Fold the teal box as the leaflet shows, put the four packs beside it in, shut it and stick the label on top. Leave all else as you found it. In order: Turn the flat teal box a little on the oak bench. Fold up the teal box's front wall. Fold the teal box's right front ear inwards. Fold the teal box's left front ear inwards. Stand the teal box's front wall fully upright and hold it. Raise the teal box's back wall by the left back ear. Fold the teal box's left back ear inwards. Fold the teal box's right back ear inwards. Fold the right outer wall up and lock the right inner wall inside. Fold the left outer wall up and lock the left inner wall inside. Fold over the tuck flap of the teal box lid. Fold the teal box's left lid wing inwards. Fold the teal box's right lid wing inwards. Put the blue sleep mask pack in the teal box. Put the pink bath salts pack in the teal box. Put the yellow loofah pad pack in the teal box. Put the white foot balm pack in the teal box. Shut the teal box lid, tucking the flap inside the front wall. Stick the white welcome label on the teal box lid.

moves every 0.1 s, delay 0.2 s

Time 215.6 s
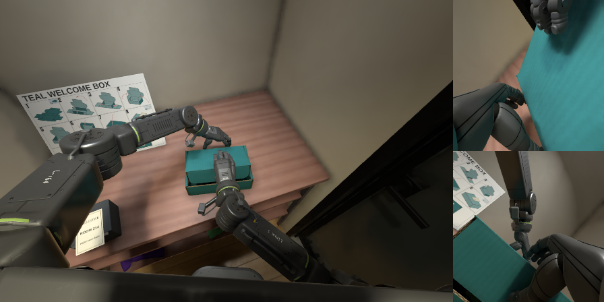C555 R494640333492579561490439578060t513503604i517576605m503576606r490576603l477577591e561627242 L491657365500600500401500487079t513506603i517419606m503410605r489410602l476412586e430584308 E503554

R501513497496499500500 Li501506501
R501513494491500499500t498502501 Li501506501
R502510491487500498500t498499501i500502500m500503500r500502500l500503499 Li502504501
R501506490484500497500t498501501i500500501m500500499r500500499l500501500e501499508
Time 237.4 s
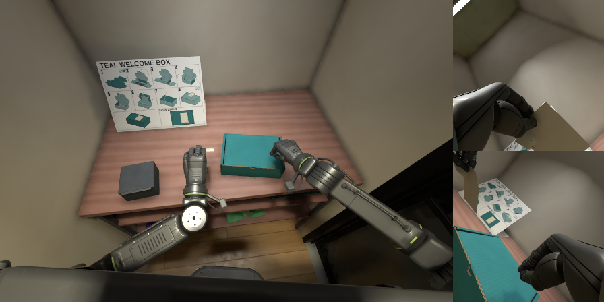C555 R542636343478586545462450577000t512536603i519542605m503541605r490542603l477544592e608601248 L484624337496540591496591460000t513462603i518455605m505455605r490459600l477459592e419623249 E503554

L560506520501506502500
R502498500500499500500 L559506520501507502500m499511493
R499498499 L559506520501507502500
L559506520501507502500
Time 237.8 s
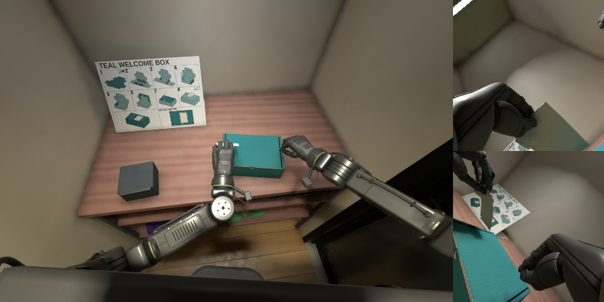C555 R550637347473585546457447573000t512536603i519542605m503541605r490542603l477544592e613593250 L504626344501539592491592461000t513462603i518455605m505455605r490459600l477459592e435625257 E503554

Rt500502499 L557506519500506502500e545487531
L540504513500505501500e531488525
L520501506
hold
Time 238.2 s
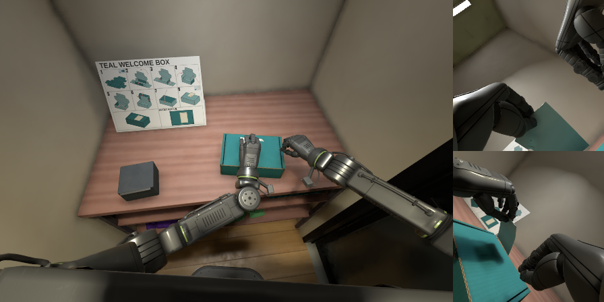C555 R550636347473585546456447573000t512536603i519542605m503541605r490542603l477544592e613592251 L525628351506537593486592464000t513462603i518455605m505455605r490459600l477459592e452623267 E503554

hold
hold
hold
hold
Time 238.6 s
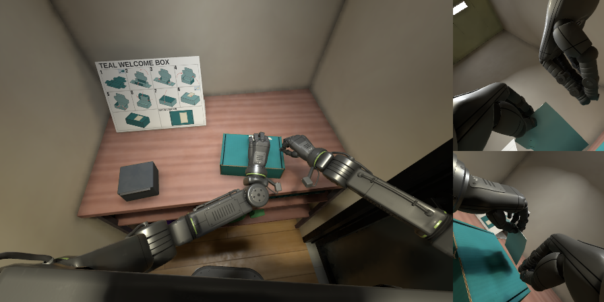C555 R550636347473585546456447573000t512535603i519542605m503541605r490542603l477544592e613592250 L530629353508537592485592464000t513462603i518455605m505455605r490459600l477459592e456621270 E503554

hold
R498499499
R497499499
hold
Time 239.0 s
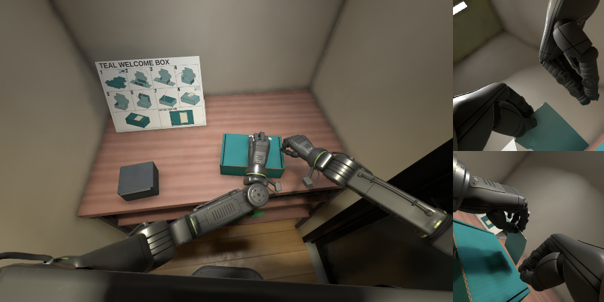C555 R550636347473585546456447573000t512535603i519542605m503541605r490542603l477544592e613592251 L530629353509537592484592464000t513462603i518455605m505455605r490459600l477459592e456621270 E503554

hold
hold
L498511503498502500500
L498523505496503500500
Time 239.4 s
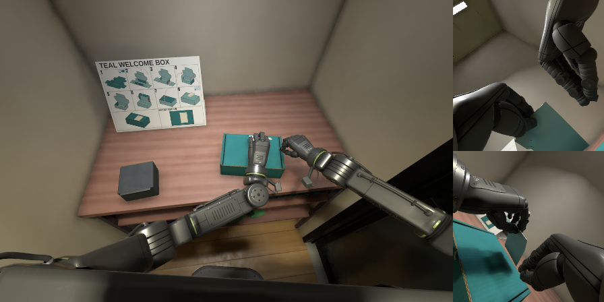C555 R550636347473585546456447573000t512535603i519542605m503541605r490542603l477544592e613592251 L530629353509537592484592464000t513462603i518455605m505455605r490459600l477459592e456621270 E503554

L497529501497503500500
R497500501500499500500 L498529493498502500500t503481491m499512493
R488501511501495501500 L498527487
R477503522502490502500 L498526484
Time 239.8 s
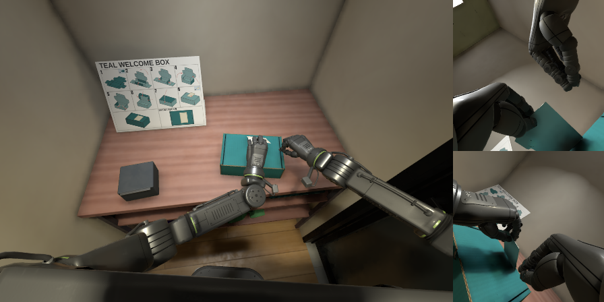C555 R550636347473585545456447573000t512535603i519542605m503541605r490542603l477544592e613592251 L530636354511540591483591462000t513462603i518455605m505455605r490459600l477459592e456621270 E503554

R470504531503486503500 L498524484m500510494e502500500
R467504535504484503500 L498522486e501498504
R468503536504484503500 L498515491m501508495
R469505534503484502500 L498507495t504480490m503506496
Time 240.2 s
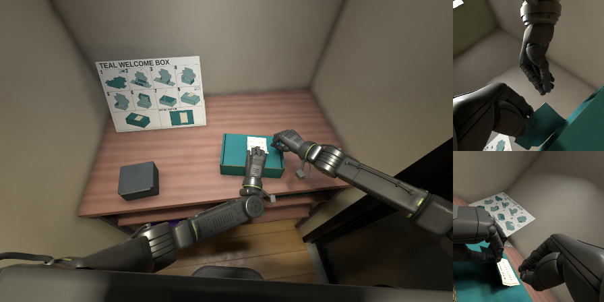C555 R544638353466583544451445567000t512535603i519542605m503541605r490542603l477544592e610590262 L530644350512541591483591462000t513463603i517455605m503456605r490459600l477459592e457622269 E503554

R475516526503485502500
R483525516503485502500
R490522507502490501500 Lm501509495r500502499
hold
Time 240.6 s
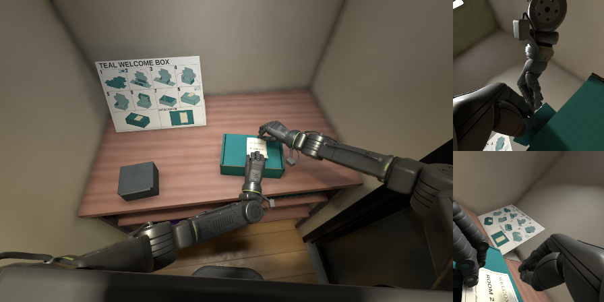C555 R533642366454580539441439553000t512535603i519542605m503541605r490542603l477544592e601583281 L530648347512541591483591461000t513463603i517455605m504456604r490459601l477459592e457621269 E503554

R498503499
hold
Lm500510494
hold
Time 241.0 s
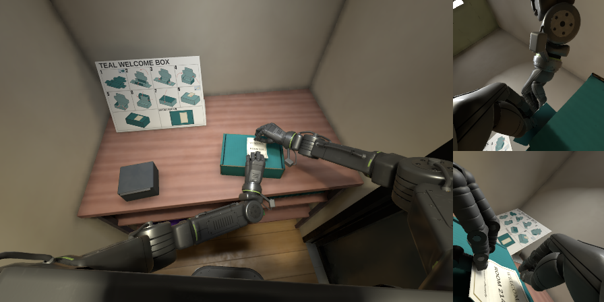C555 R531646367451579537437438548000t512535603i519542605m503541605r490542603l477544592e594584286 L530648347512541591483591461000t513463603i517455605m505456604r490459601l477459592e457621269 E503554

R499500499 L499499498m499511494
R499501499500499500500 L499499497t502480490m497513492
R499503499 L499499496
R498503499 L499499495m499510494
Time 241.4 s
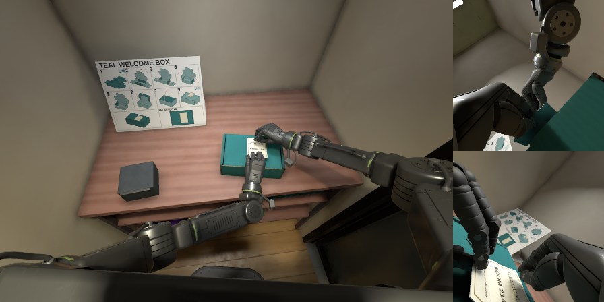C555 R531646367451579537437438548000t512535603i519542605m503541605r490542603l477544592e594585286 L530648347512541591483591461000t514463603i518456605m506456604r490459600l477459592e457621269 E503554

R498503499 Lm500508496r500502499
L499499497
hold
hold
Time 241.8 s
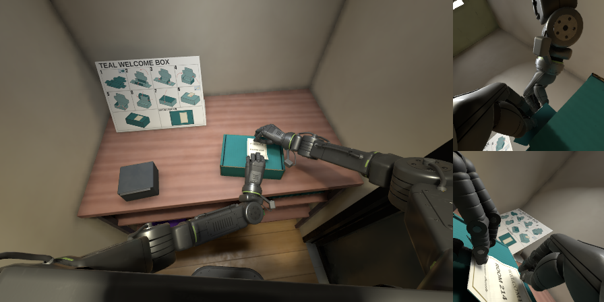C555 R531648367451579537437438547000t512535603i519542605m503541605r490542603l477544592e593585286 L530648346512541591483591461000t513463603i517456605m504456604r490459600l477459592e456622268 E503554

R500503500 Lm501507496r501502499
R500506500
R499509500
R499510498 Lm500508495
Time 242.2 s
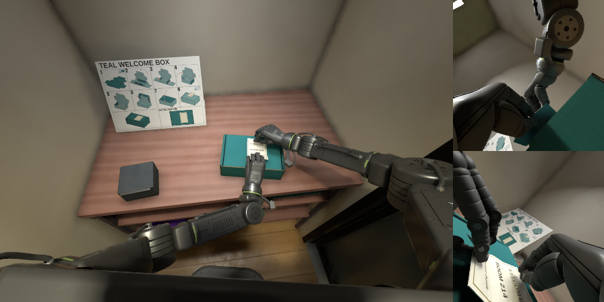C555 R531648367451579537437438547000t512535603i519542605m503541605r490542603l477544592e592586287 L530648346512541591483591461000t513463603i517456605m504456605r490460600l477459592e456622268 E503554

R498507492
R498504484t501508497i500496498m500497499
R498503478t504522488i498486493m501492496
R498503476t505528483i497482490m501490494r500496500l500497500 Lt502484493i499514493m500505497
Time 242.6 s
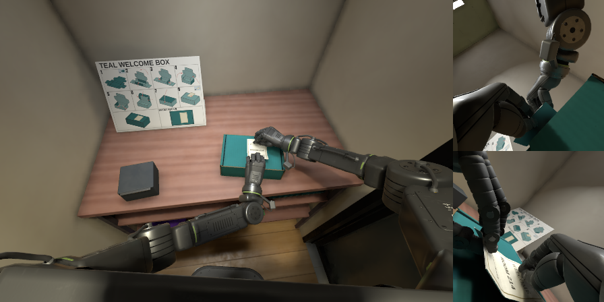C555 R531651367450579537437438547000t511538602i519542606m503542605r490542603l477544592e591587287 L530648346512541591483591461000t513463603i517455605m504456604r490460600l477459592e457622269 E503554

R498503482t505523487i498486493m501491495l500496500 L499498499t500495498i500505498m500502499r500501500
R498502490500500500500t505517492i500490495m500491496 L499497500t500501500i500499500m500499500r500499500l500499500
Rt504511495i500492496m499492496r500496498 L499495500t500501500m500499500r500499500l500498500
R499502497t504505498i501495498m501494497r500497498 L499495500t500502500i499498500m500498500r500498500l500497500
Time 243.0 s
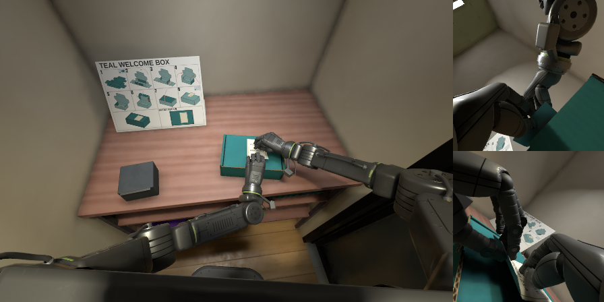C555 R530651360451579537437438547000t510541601i517540605m503544606r490540603l477541592e596588282 L530648346512541591483591461000t513464604i518455605m503456604r490459601l477459592e456622269 E503554

Rt504501500i501498499m500495498 L499495499t500502500i499498500m500497500r500498500l500497500
Rt503502500 L499496497t499505499i500494500m500494500r500492500l500494500
Rt502499501i499499500m500496498r501498499 L498497494t499508499i500492500m500492500r500489501l500488500
Rt503502500i499496499m501495498 L498497491t498508499m500493501r500490501
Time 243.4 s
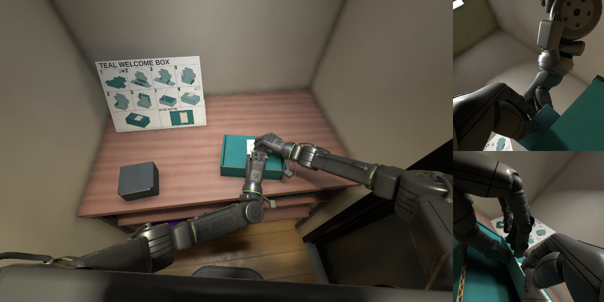C555 R530651360450578538437438547000t511541602i519540604m503544606r489539603l477540592e596589281 L530647346512541590483591461002t514468604i517453605m503454604r490457601l477456592e456622269 E503554

L498496486t498506499l500492500
L497496481
L497495475m500499500r499499500
L498495473t499497500
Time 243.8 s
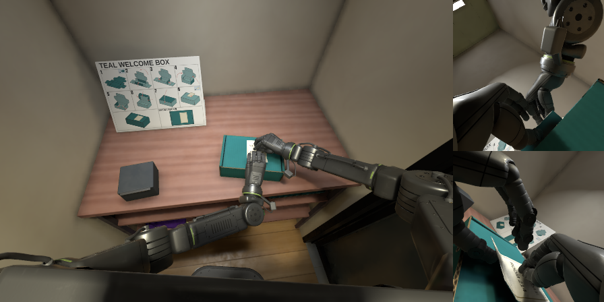C555 R530651360450578537437438547000t510541602i518541605m503544606r490538602l477540592e596589281 L529646344512541591483591461022t513480604i517445605m503446605r490446602l477444592e455622267 E503554

L498496479t499495500
L499497487t499493499
Lt500492499
Lt500492499
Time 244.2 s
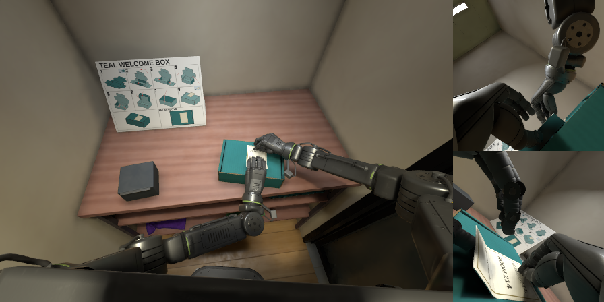C555 R530651360450578537437438547000t511541602i518541605m503544606r490538602l477540592e597589281 L529645337512541591483591461025t512482605i517445605m503445605r489445602l477443592e452624263 E503554

Lt501492499
Lt501496499
Lt501501500
hold
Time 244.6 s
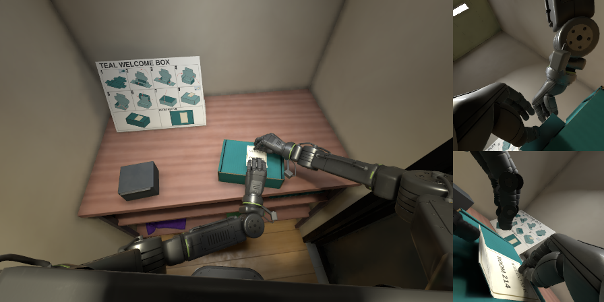C555 R530651360450578538437438547000t510541602i518541605m503544606r490538602l477540592e596589282 L529645336512541591483591461017t512474604i517445605m503445605r489445602l477443592e451625263 E503554

L499501502
hold
hold
Lt500502501
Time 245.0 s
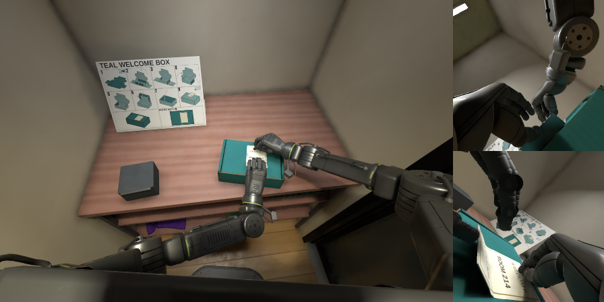C555 R530651360450578538437438547000t510541602i518541605m503544606r490538602l477540592e596589282 L529645336512541591483591461018t513475604i517445605m503445605r489445602l477443592e451625263 E503554

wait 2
R499497500 Lt500503501
R499492497500501499500
R497491484500504500500t503501500i499497499m500496498r500502500l500501500 L499500499
R495493471500507500500t503502500r500504500l500504500 L499500497
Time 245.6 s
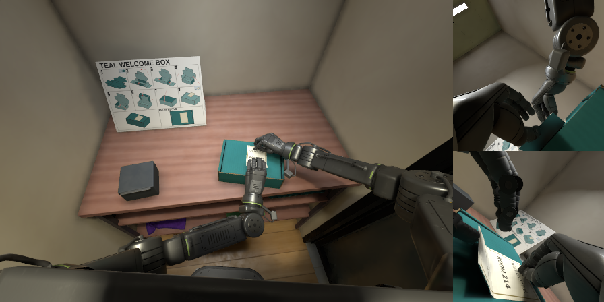C555 R530651360450578537437438547000t510541602i518541605m503544607r490538602l477540592e596589282 L529645336512541591483591461018t513475604i517445605m503445605r489445602l477443592e452625263 E503554

R496502471500506500500t503503499i499497499 L499500495
R498509481t503504499m501496498r500502500
R498510492 Lt500499499
Rt503505498i500496498
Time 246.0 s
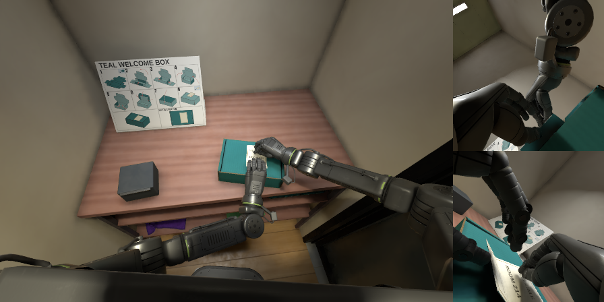C555 R529649353453579540440438551000t510540603i518541605m503543606r490541602l477543592e602591273 L528645335512541590483591461020t513478605i517445605m503445605r489445602l477443592e451625262 E503554

Rt503505498i500495498m500495497 L498500497e498499502
Rt503504499l500496500 L498499492
Rt503502500m500495498 L497498486
L497498482
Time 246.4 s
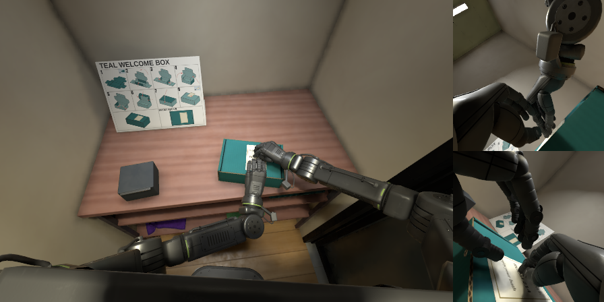C555 R529651351453578541441438551000t510541602i518541605m503544607r490541602l477544592e601593272 L528645335512541591483591461019t513477604i517445605m503445605r489445602l477443592e451625262 E503554

L496497478
L496496477
L496497483
L498498491
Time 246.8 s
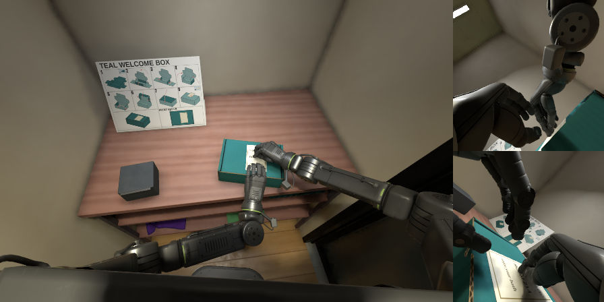C555 R529652351453578541441438551000t510542603i519541605m503544606r490541602l477540592e601594272 L528645330512541590483591461019t513477604i517445605m503445605r489445602l477443592e449626260 E503554

hold
hold
L499500499
hold
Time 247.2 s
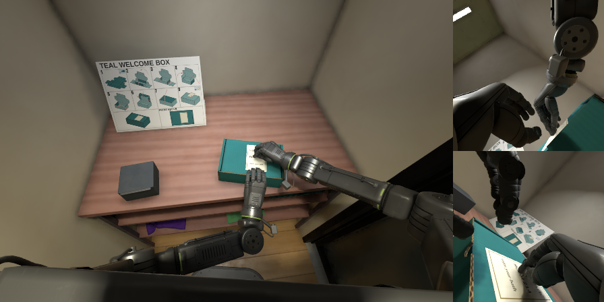C555 R529652351453578541441438551000t510542603i519541605m503544607r490541602l477540592e601594272 L527644326512541591483591461019t513477604i517445605m503445605r489445602l477443592e447626257 E503554

hold
hold
L499499499
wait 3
L494507497496501501500
L490516495492502501500
L489530497489502501500e490501497
L491539501488502501500e498500501
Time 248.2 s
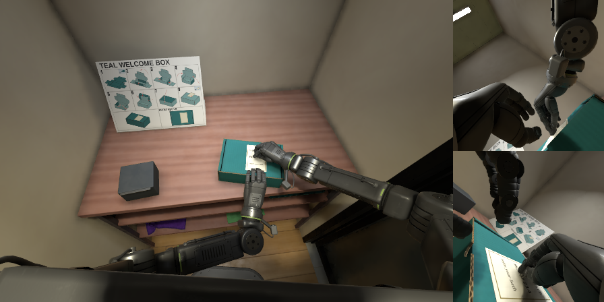C555 R529652351453578541441438551000t510542603i519541605m503544607r490541602l477540592e601593272 L526645325512542590483590460019t513477604i517445605m503445605r489445602l477443592e447626257 E503554

L495536506491501501500
R499502498 L498525508
R498502492 L499513506
R497502483
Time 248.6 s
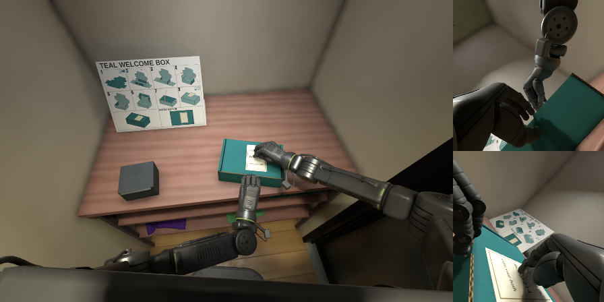C555 R529652351453578541441438551000t510542603i519541605m503544607r490541602l477540592e601593272 L524656325513553584480584450019t513477604i517445605m503445605r489445602l477443592e445627256 E503554

R496501476499499500500
R496502474
R495502474 Lm500498501
R496502476
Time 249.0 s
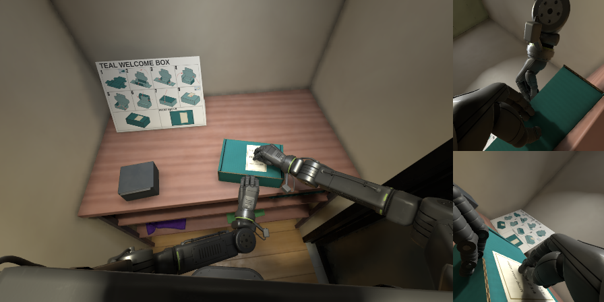C555 R528652347453578541441438551000t510541603i519541605m502545607r490541602l477540592e603595269 L524660326513554583480583449019t513477604i517445605m503446604r489445602l477443592e446626257 E503554

R496502479
R497502484 Li501499501m500497502
R498502490
Li500499500
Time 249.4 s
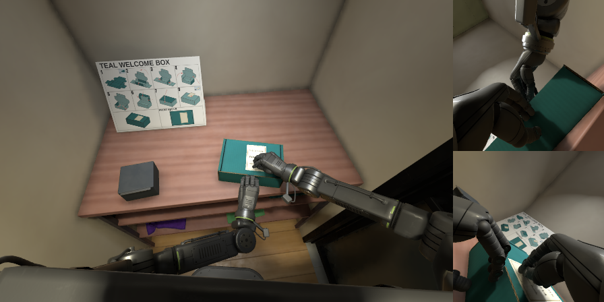C555 R527652340453579540440438551000t510541603i519541605m502544607r490541602l477540592e605597262 L524660327513554583480583449018t513477604i517445605m503446605r489445602l477443592e446626257 E503554

hold
Lm500496501
hold
hold
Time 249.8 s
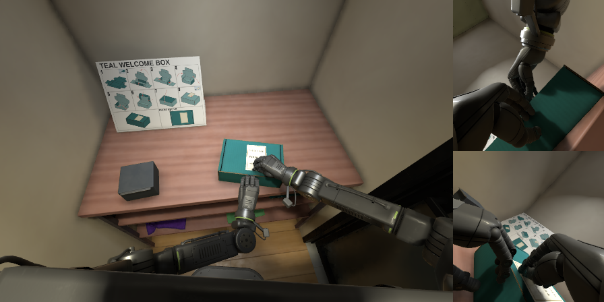C555 R527652337453578540440438551000t510541603i519541605m502545607r490541602l477540592e606597261 L524660327513554583480583449019t513477604i518445605m503446605r489445602l477443592e446626257 E503554

R500486498 L492493486
R502470498i499496498r500501500 L484485473t500503500i500496500m500492501r500496500l500497500
R506456498t503495501i500503501m500502499r499506501l498505501 L474474469t500509500i500491500m500489500r500490500l500491500
R510453496t502482502i500515502m500512500r499514501l497515502 L467466475t500514500i500486500m500488499r500486500l500489500e456498484
R515454496t502474502i500523501m500519500r500521501l499524500 L463461483t500512500m500491499r500488500l500489500e454494489
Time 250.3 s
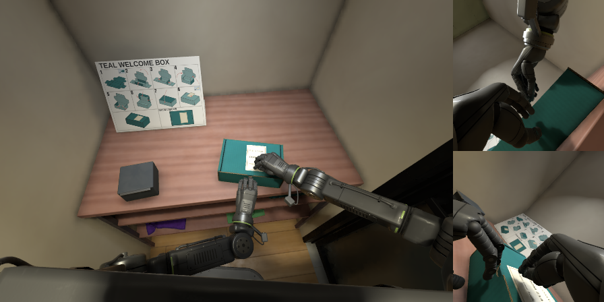C555 R527648336453579540440438551000t510541603i518540605m503544607r490541601l477540592e607595259 L521658323513555583480583448022t513477604i517444605m503442606r489444602l477442592e442627254 E503554

R517458497t502477501i499520500m501514499r501516500l501522499 L464462488
R513471498i499513499m501511499r501510500l502513498 L475472493l500496500
Rr500505499l502506499 L487485496i500499500
Rt500498500
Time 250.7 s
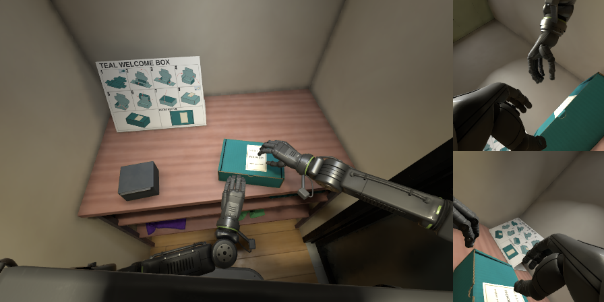C555 R532632336453579540440438551029t512519605i518560606m503560606r489561603l475562593e615585258 L510646316513555582480583448048t513491604i518430605m503430605r489430602l477429592e427625249 E503554

R500499499
Rr500501500
hold
hold
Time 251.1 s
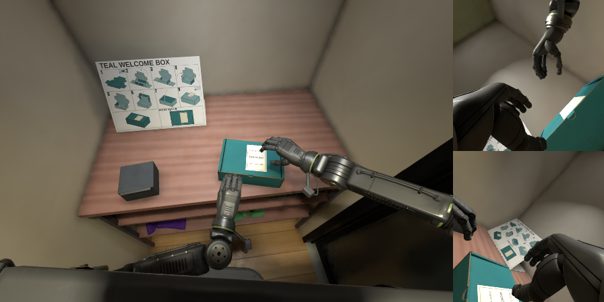C555 R534629336453579540440438551040t513513605i518566606m503565605r489566602l477568592e617582258 L507642315513555583480583448050t513492604i518430605m503429605r489429602l477427592e424625248 E503554

hold
hold
hold
hold
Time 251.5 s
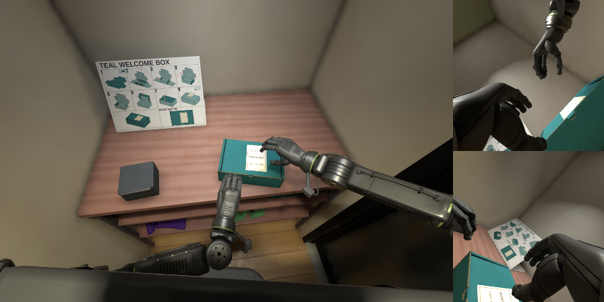C555 R534629336453579540440438551040t513513605i518566606m503565605r489566602l477568592e617582258 L507642315513555583480583448050t513492604i518430605m503429605r489429602l477427592e424625248 E503554

hold
hold
hold
hold
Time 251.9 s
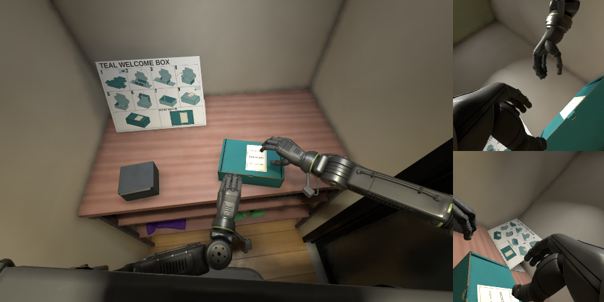C555 R534629336453579540440438551040t513513605i518566606m503565605r489566602l477568592e617582258 L507642315513555583480583448050t513492604i518430605m503429605r489429602l477427592e424625248 E503554

done
